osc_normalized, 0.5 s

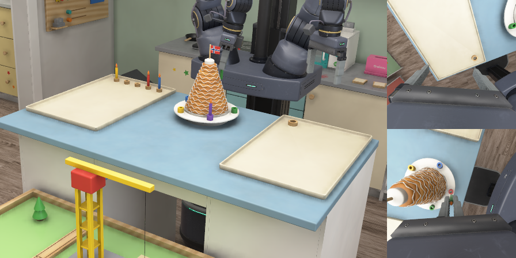R 365 29 161, 5 -17 -98, -95 -31 0, 9. L 432 400 218, 0 0 -100, -50 -87 0, 110. Base. Camera 2039 865 704, -80 -45 -39, -50 86 5

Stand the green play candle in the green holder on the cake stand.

[0.291, 0.469, -0.201, 0.012, 0.001, 0.050, 0.89, 0.000, 0.002, -0.001, 0.000, 0.000, 0.000, -0.99, 0.000, 0.000, 0.000]
